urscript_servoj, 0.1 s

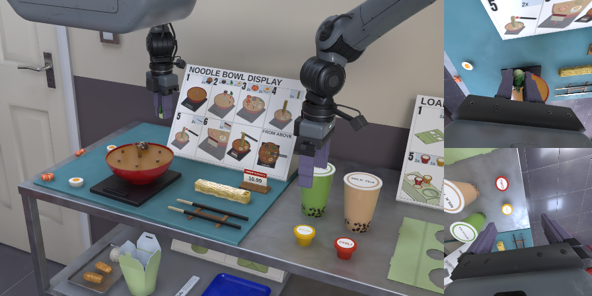R joints 86 63 -132 127 -52 -27 51, 268 -305 1079, 0 0 -100, -100 -7 0, 94. L joints 66 40 -95 84 -66 -16 -64, 474 251 1040, 1 -1 -100, -25 -97 1, 24. Torso joints 717. Base. Camera -658 -633 1556, 78 47 -40, 52 -86 1
servoj([1.5004, 1.1015, -2.2992, 2.2167, -0.9069, -0.4676, 0.8934]) # right
rq_move(0) # right
servoj([1.1437, 0.7025, -1.6659, 1.4654, -1.1505, -0.2792, -1.1104]) # left
rq_move(190) # left
set_torso([0.717])
set_base([0.000, 0.000, 0.0000])

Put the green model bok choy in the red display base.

servoj([1.1397, 0.7359, -1.6085, 1.5870, -1.2395, -0.3220, -0.6328]) # left
rq_move(255) # left
